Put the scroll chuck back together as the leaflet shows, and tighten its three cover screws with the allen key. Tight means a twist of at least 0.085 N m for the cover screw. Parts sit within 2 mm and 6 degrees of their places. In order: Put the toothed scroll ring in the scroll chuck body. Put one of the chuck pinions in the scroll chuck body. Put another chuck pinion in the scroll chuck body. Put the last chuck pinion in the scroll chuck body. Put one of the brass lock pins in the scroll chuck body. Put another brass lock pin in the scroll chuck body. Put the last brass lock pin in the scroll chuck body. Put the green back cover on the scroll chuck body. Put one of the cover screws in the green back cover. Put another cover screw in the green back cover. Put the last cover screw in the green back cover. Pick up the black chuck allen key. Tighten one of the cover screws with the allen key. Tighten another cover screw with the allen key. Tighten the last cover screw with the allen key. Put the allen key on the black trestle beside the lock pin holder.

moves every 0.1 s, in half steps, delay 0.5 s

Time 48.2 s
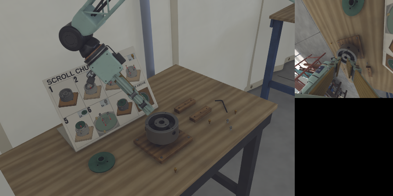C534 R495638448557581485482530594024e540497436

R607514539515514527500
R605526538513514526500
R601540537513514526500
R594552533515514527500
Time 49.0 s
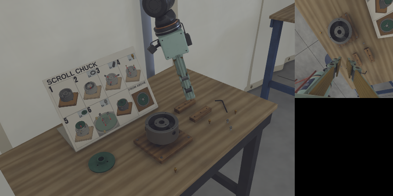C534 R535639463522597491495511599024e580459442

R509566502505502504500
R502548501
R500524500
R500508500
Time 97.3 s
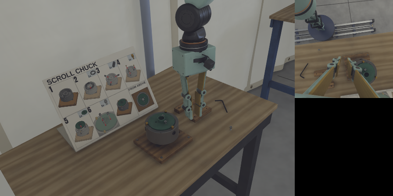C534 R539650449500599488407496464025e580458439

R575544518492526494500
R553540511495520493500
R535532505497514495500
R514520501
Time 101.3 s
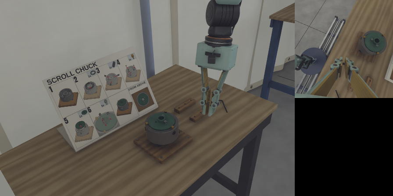C534 R544650452486597479419501559008e588456449

R416484487500536503500
R417488488500534503500
R422492489500534503500
R426494490500532503500
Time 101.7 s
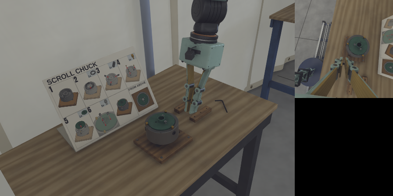C534 R527644449481597484438501578008e586454441

R433498491502528504500
R443502491502524504500
R458508492499518504500
R471510495500514503500
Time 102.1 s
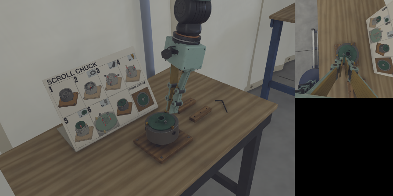C534 R509642446478597490462501593008e581456434

R483510499500508503500
hold
hold
hold
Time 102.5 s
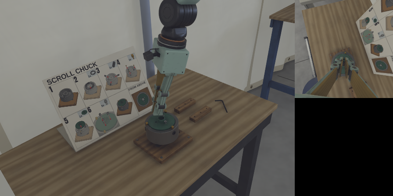C534 R499642445476597494476500597008e576459431

hold
hold
hold
R500508500
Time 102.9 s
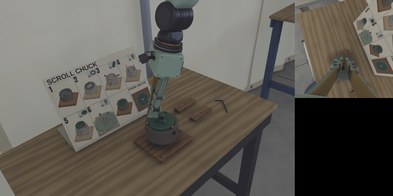C534 R497644445474597495480500598008e574460430

R502516501
R502522501
R502524501
R500522500
R500518500
R501512498
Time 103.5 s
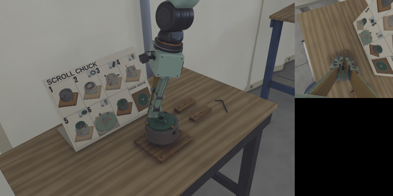C534 R497645445475597495479500598008e573460431

R500510500
R500506500
hold
hold
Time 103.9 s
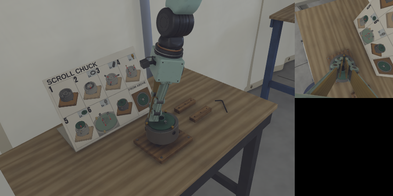C534 R497649445475597495480500598008e570463432

R500502500498500499514
R500502500498500499509
hold
hold
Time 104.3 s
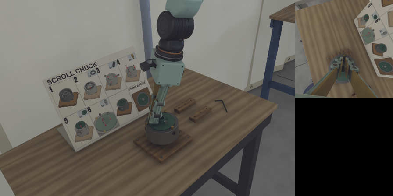C534 R497651445474597495480500598008e569464432

hold
hold
hold
hold
R502484501
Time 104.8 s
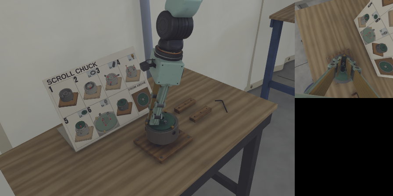C534 R497651445475597494479500598017e569464432

R503470502499498502500
R514466508498492503500
R523480516495488503500
R530490524493486505500
R536494526491484505500
R542496531489480507500
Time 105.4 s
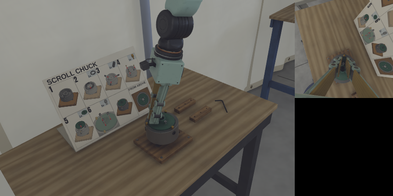C534 R498647445474596494479501598017e571462432

R550498537489478507500
R561502546487474510500
R570506550484470510500
R573508556484466510500
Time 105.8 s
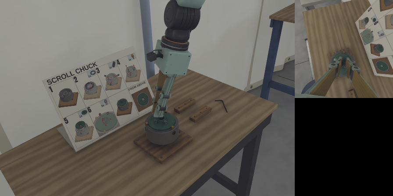C534 R503645449472595488470503595017e577459438

R573510556484466510500
R576512555484466510500
R576516555483466509500
R576518555483464509500
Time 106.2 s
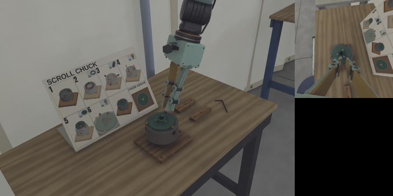C534 R515645458469592475453508588017e584460452

R575520557484464510500
R575522557484464510500
R575522554484466510500
R573526553484464508500
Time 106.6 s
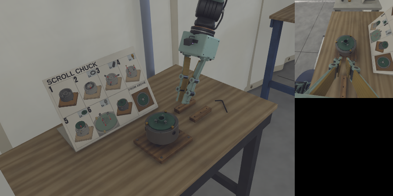C534 R530647469469585458432511573017e591466473

R573528553485464509500
R570532553485464509500
R571534551485464509500
R570538550485464509500
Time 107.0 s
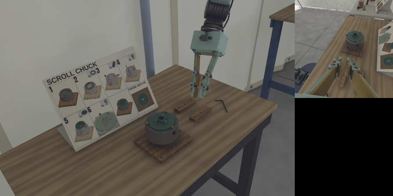C534 R546650480473577442416511553017e597477493

R567542548485464509500
R559544544487468507500
R550544537488470506500
R536540526492476504500
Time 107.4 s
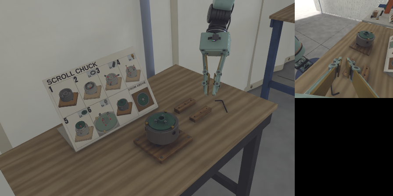C534 R560656491483568429405507530017e601491509

R523534516495482503500
R511522506497488500500
hold
hold
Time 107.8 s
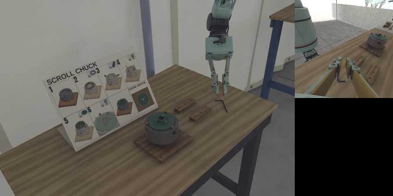C534 R572664500494560420400501508017e602507522

hold
hold
hold
hold
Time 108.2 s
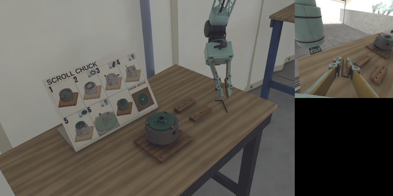C534 R575669503500556417400500500017e601515526

R502512501
R502524501
R500532500
R499532502
R499528502
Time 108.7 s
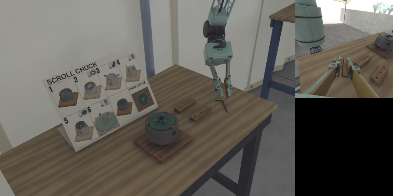C534 R575669502501557418400500499017e600515526

R499522502
R501516498
R500510500
hold
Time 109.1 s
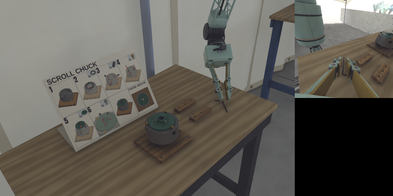C534 R576673502501557418400500499017e599520528

R500506500502498501491
R500506500502498501491
R500506500503500500491
hold
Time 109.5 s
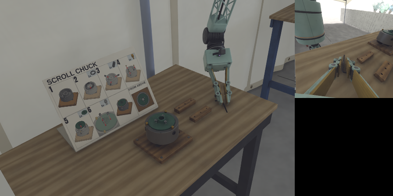C534 R575677503501557418400500499017e599522529

R500504500503500500492
hold
R500504500500500500500
hold
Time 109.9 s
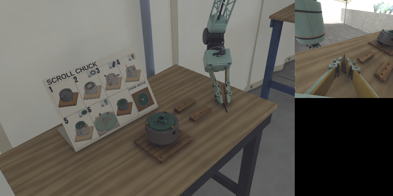C534 R576677503501557418400500499014e599522529

hold
hold
R500490500504500501500
R498476499509500502500
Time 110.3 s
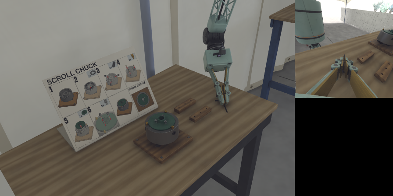C534 R575678503501557418400500499004e599522529

R494464498518500504500
R488464496525498504500
R482464494533496506500
R476464491538496507500
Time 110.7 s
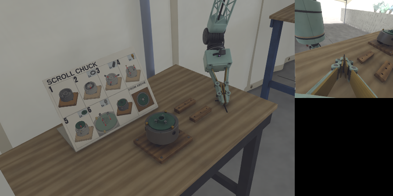C534 R575677503501557418400500499004e599522528

R471466492539494508500
R468470492538492507500
R466474491538492507500
R465476490537492509500
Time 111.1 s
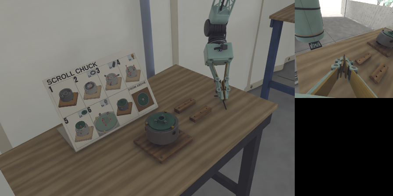C534 R573670502499569428400496498004e600505519

R463478489537492509500
R462480490537490509500
R460480489538488510500
R460482489537488511500
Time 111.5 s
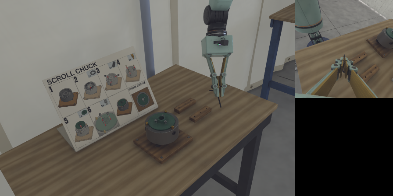C534 R567664500497586449401492492004e598485502

R459484488535488510500
R459488488535488510500
R459488488535488510500
R459490488535486510500
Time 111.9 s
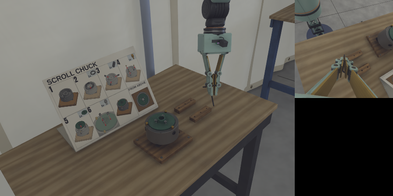C534 R558660497493597475403488481004e595471485

R456492488535486510500
R454496487535486510500
R454496487535486510500
R452496487535484510500
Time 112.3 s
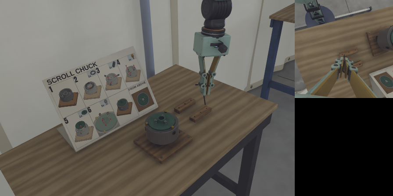C534 R551658495488599496405488471004e592464470

R450500489535484510500
R452506490534484509500
R457508489531486509500
R462512490527488508500
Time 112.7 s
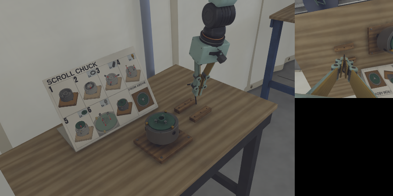C534 R541656493481596518410490458004e585462458

R471516492522490507500
R481518495518492504500
R491512498
R498506499503498500500
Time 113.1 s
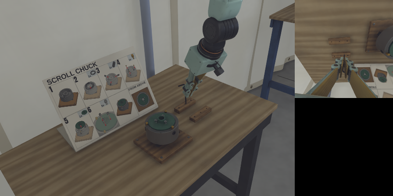C534 R532657491472588537415495447004e575466449

hold
hold
hold
hold
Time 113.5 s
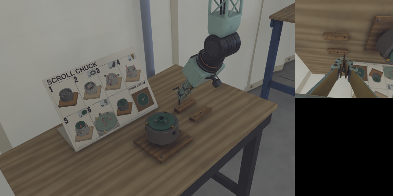C534 R527659490467582546419500442004e566472446

hold
R500506500
R500512500
R500516500
R503514500
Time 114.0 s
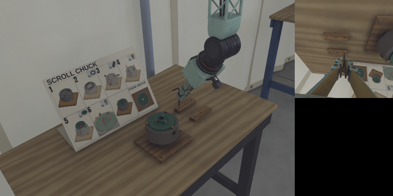C534 R527659490467582546419500442004e565472446

R503512500
R500508500
R500504500
hold
R500502500500500500500
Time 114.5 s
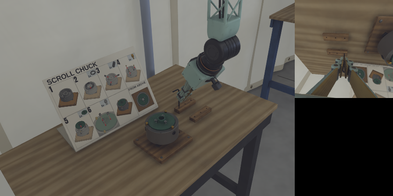C534 R527662490467583546419500442004e563475447

hold
hold
R500504500
R500510500
